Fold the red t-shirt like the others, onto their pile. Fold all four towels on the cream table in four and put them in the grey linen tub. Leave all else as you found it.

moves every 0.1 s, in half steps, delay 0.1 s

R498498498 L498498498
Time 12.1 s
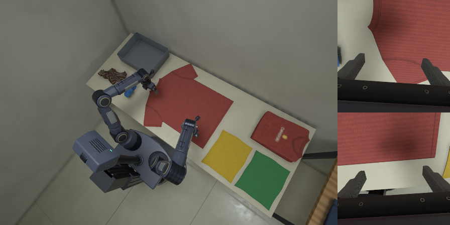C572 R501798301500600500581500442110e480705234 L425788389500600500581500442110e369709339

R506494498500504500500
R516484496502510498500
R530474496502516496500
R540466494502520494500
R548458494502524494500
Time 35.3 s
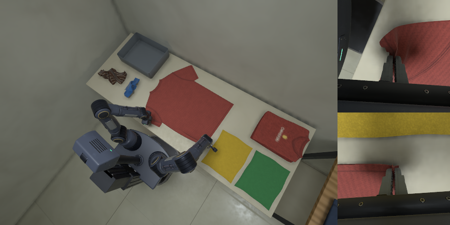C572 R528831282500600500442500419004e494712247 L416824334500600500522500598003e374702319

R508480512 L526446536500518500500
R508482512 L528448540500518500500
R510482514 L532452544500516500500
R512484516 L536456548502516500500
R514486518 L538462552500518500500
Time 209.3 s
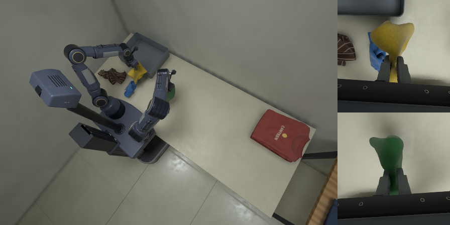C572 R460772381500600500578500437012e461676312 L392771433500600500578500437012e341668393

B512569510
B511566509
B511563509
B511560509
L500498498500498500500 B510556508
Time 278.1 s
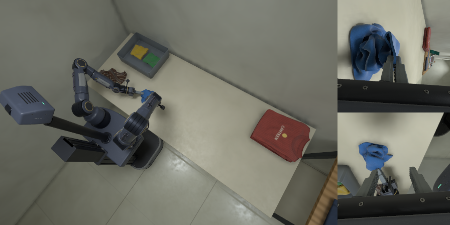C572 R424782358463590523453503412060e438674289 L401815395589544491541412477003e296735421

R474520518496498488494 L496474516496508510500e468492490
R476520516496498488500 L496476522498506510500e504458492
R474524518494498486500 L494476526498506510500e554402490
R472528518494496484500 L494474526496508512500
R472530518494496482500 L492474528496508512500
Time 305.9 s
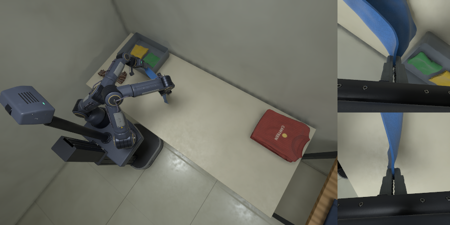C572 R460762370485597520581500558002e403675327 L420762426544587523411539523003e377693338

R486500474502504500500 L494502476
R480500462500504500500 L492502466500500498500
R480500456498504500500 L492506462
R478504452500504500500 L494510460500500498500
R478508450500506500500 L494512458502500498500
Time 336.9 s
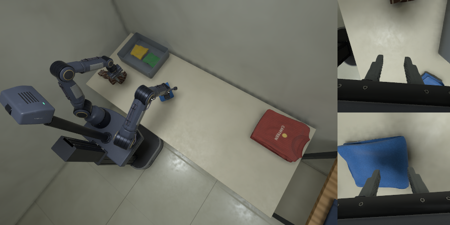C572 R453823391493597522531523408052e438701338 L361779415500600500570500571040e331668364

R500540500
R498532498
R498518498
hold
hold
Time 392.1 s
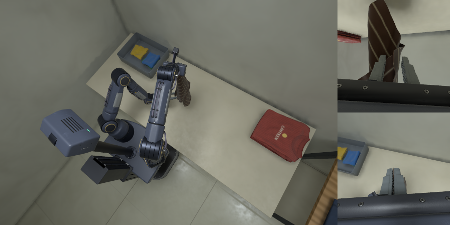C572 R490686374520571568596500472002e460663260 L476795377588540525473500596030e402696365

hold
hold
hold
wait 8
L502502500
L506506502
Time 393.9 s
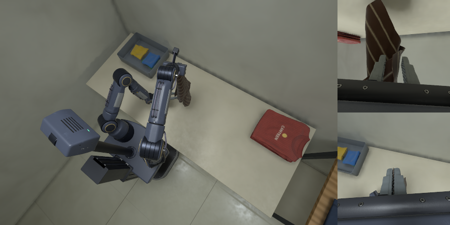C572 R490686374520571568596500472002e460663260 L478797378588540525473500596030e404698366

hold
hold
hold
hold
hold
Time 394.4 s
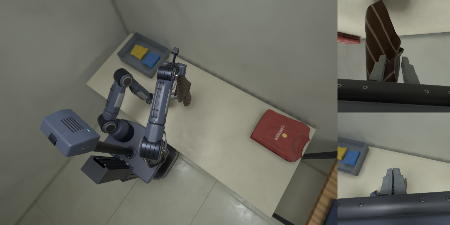C572 R490686374520571568596500472002e460663260 L479798378588540525473500596030e405699366

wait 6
L498500500500500500492
hold
L498500502
hold
L498498500500500500492
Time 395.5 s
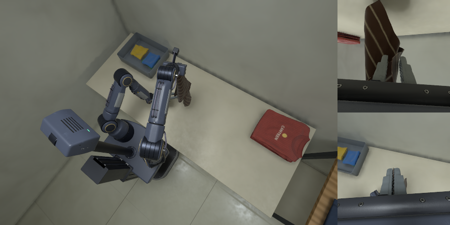C572 R490686374520571568596500472002e460663260 L479798379588540525473500596022e404699367

hold
L498498498500500500494
hold
L500498498500500500497
hold
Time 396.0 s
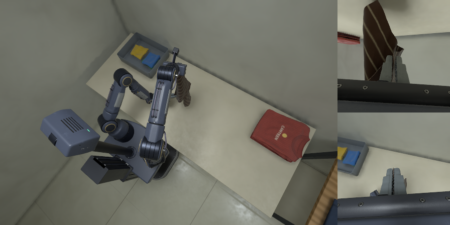C572 R490686374520571568596500472002e460663260 L479798379588541525473500596002e404699367

hold
hold
L498498498502500500497
hold
L498500498500500500500
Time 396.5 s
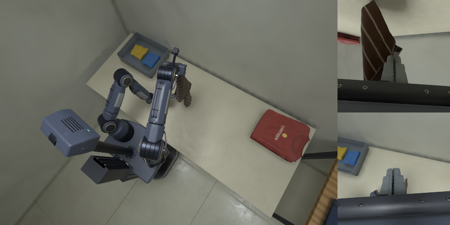C572 R490686374520571568596500472002e460663260 L479798379588540525473500596002e404699366

hold
L498498500
hold
hold
hold
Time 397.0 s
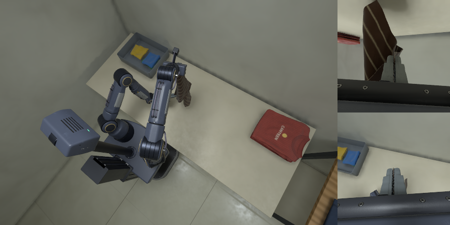C572 R490686374520571568596500472002e460663260 L479798379588541525473500596002e404699367

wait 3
R500498496500498500500 L490496498500502500500
R500500496502494500500 L480492498500504502500
R500500494502492500500 L468488498500508504500
R500498492502490498500 L462486498498510506500
R502498492502486498500 L458484500498510506500
R502500492502486500500 L458484500500510506500
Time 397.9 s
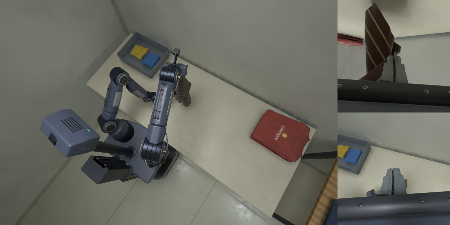C572 R491686373516570570597500477002e462663259 L473796379588543520478500598002e399696368

R502500492502488500500 L458486498500510506500
R500498492502486500500 L458486500498508506500
R502498492502486500500 L458486500498508506500
R502500492502486500500 L458484500500510506500
R502500490500486500500 L458484498500510506500
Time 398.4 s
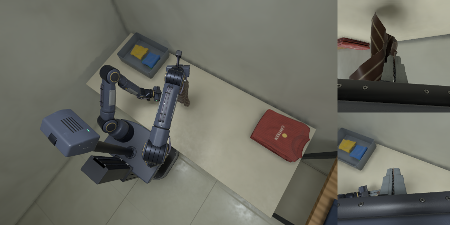C572 R492686372507569572599500490002e464664256 L462792379587548513486500599002e387689368

R500500490502488500500 L458486498498510506500
R500498492502490500500 L466488498498508506500
R500500494500492500500 L476490498500506504500
L486494498
hold
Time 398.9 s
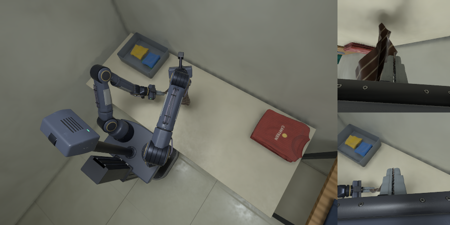C572 R492687370500568573600500500002e466664255 L452789379585553506493500600002e376685367

L500498498500502500500
hold
hold
hold
hold
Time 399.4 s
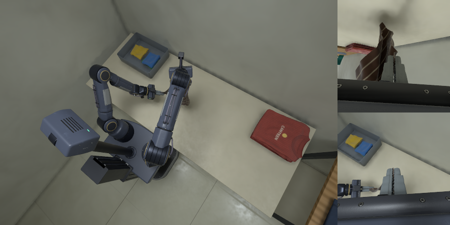C572 R492687370500568573600500500002e466664256 L452789379585553505494500600002e376684367

hold
R498496496
L500498496
R498498498
hold
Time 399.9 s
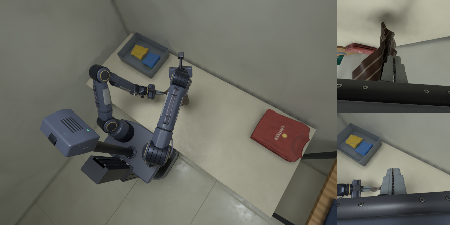C572 R492687370500568573600500500002e466664255 L452789379585553505494500600002e376684367

hold
hold
hold
hold
hold
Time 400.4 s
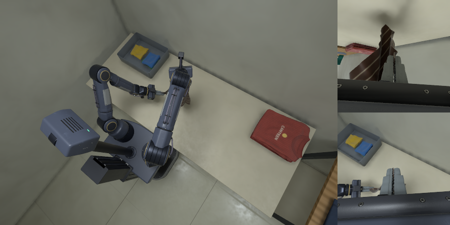C572 R492687370500568573600500500002e466664256 L452788379585553505494500600002e376684367

hold
hold
hold
hold
hold
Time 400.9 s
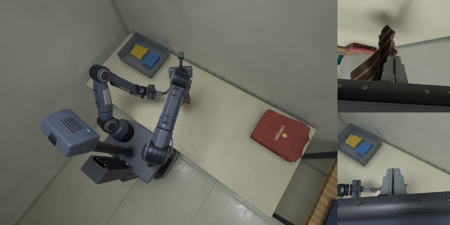C572 R492687370500568573600500500002e466664256 L452788379585553505494500600002e376684367

hold
hold
hold
hold
hold
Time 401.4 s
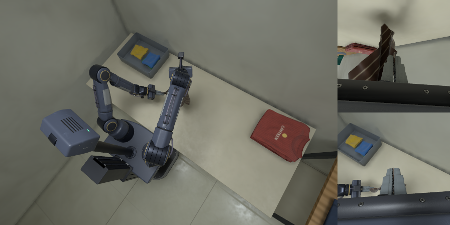C572 R492687370500568573600500500002e466664256 L452788379585553505494500600002e376684367

hold
hold
hold
hold
hold
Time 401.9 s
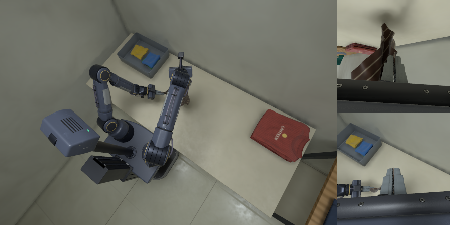C572 R492687370500568573600500500002e466664256 L452788379585553505494500600002e376684367

hold
hold
hold
hold
hold
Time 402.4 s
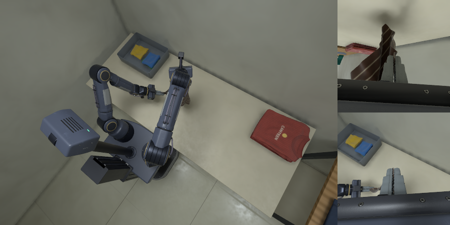C572 R492687370500568573600500500002e466664256 L452788379585553505494500600002e376684367

hold
hold
hold
hold
hold
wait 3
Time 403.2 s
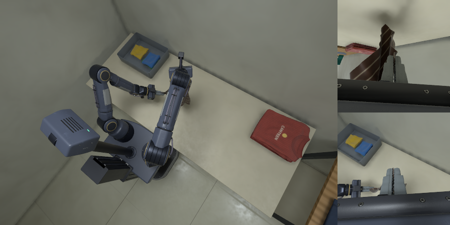C572 R492687370500568573600500500002e466664256 L452788379585553505494500600002e376684367

hold
hold
hold
hold
hold
hold
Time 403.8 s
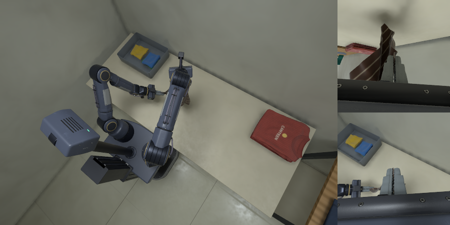C572 R492687370500568573600500500002e466664256 L452788379585553505494500600002e376684367

hold
hold
R498498496502498498500
R500498494502496498500 L494496500500502502500
R502498492500494500500 L486490502500504504500
R502498490500490502500 L480486504500508504500
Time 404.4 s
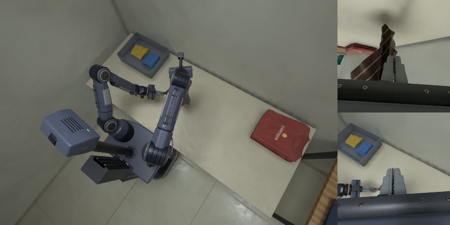C572 R492687370499568574600499502002e466664255 L452788379584553505494500600002e375684366

R502500488502488500500 L476486504500508504500
R506500486502486500500 L474482504502510506500
R506500482502484500500 L470478504502512508500
R506500480502482500500 L466476508500512510500
R506502478504482500500 L462474508500514510500
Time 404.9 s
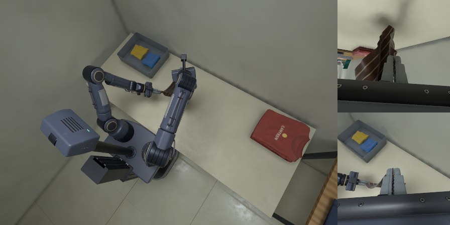C572 R494687367491567573599500513002e468665254 L445784381582558499502499600002e368680363

R508504476504480502500 L462472508500514510500
R508506474502478502500 L464470506500516512500
R508508472502478500500 L464468508502516512500
R506508472502478500500 L464470508502516512500
R506508470502478500500 L466468506500516510500
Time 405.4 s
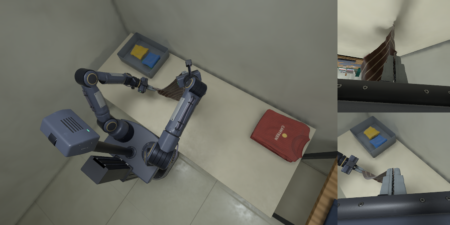C572 R496689361477565572595500531002e470665253 L436777384575565489515499599002e363674355

R508510472502478500500 L468468506500514510500
R508516470502478500500 L468468508502514512500
R508522466500478500500 L468466508504512516500
R508528462500480500500 L470464508506512516500
R508534460500480500500 L470460510506510514500
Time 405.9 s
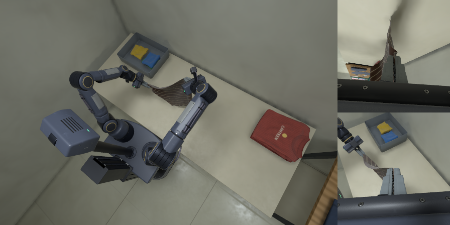C572 R498693353463564567587499549002e472666253 L427768386565574482528500596002e360671348

R508538460500478500500 L468460510506510514500
R506540464498478500500 L470460510506510514500
R504544464498478500500 L472460510506510516500
R502542466500478500500 L474462508504510516500
R500544468500480500500 L474464506504512514500
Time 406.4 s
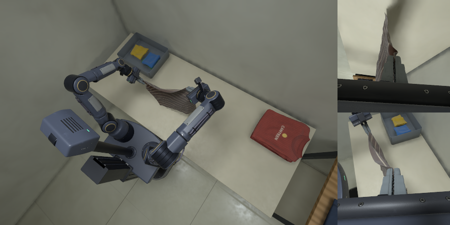C572 R500703344451564559576499565002e474667254 L419758389553583481536499593002e356668342

R498544472498484498500 L476468504506512514500
R498544476496488498500e500500508 L482472502506512516500
R498544476496492496500e498500506 L484476500506510516500
R498546478498492496500e498500502 L488480498506508514500
R498548476498492496500 L488480496508508514500
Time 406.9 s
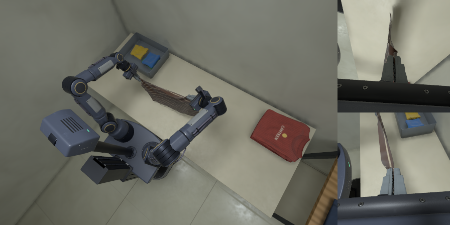C572 R500715337444566550567500574002e475667255 L414750391538590481545500589002e355667339

R496548478496492496500 L488482496508508514500
R496552480496492496500 L488484494508508516500
R496552480498492496500 L488486494508508516500
R496550480498494498500 L490488494508508514500
R496548484498494498500 L490490496508506512500
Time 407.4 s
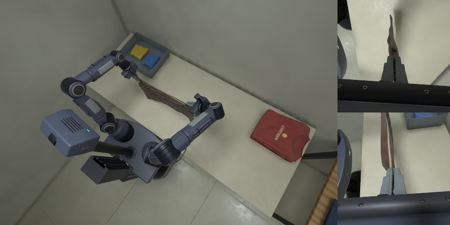C572 R500729332443569545561499579002e476667256 L411746390524596486551500586002e355666337

R494544486498494496500 L492492496508506510500
R496538488498494496500 L492494496506504510500
R496532490498494498500 L492494494506504508500
R496528492498496498500 L494496496504504506500
R496522494 L496498496502504506500
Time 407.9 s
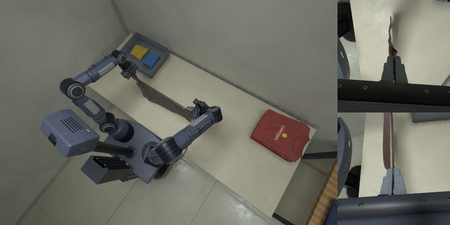C572 R499741329442570541557500582002e478668259 L409744389514599491555499583002e354666335

R496512496 L496498498502502504500
R498502496500498500500
hold
L498500498
hold
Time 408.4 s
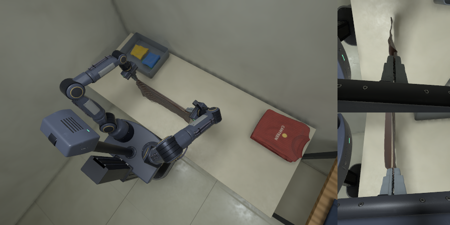C572 R498744328442571540556500583002e478668259 L408744389511599492556500583002e354665335

hold
hold
hold
hold
hold
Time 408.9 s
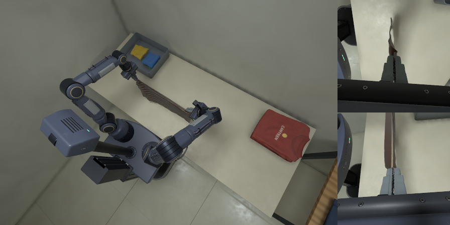C572 R499744328442571540556500583002e478668259 L408744389512599492556500583002e354665335

hold
hold
hold
hold
hold
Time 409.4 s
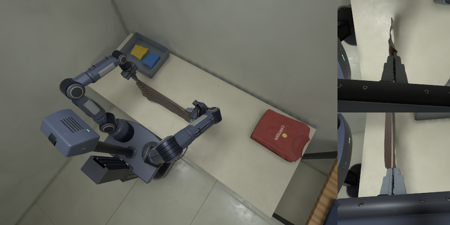C572 R499744328442571540556500583002e478668259 L408744389512599492556500583002e354665335

hold
hold
R498504490 L498506490
R498512482500500498500 L496512482
R500518476498500496500 L496518478
R502520474 L498524478
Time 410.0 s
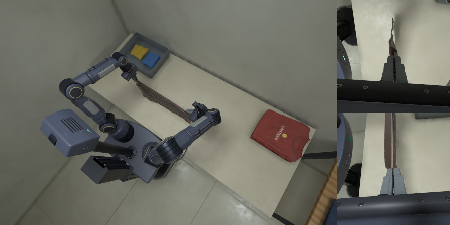C572 R498746326442571540556499583002e478668258 L408746387511599492556500583002e353665334

R504526476496500496500 L500530480
R506532478496502496500 L502534484
R508536488498500494500 L504538490
R512538502502500494500 L506540500502500498500
R518540516504500494500 L512542514504500496500
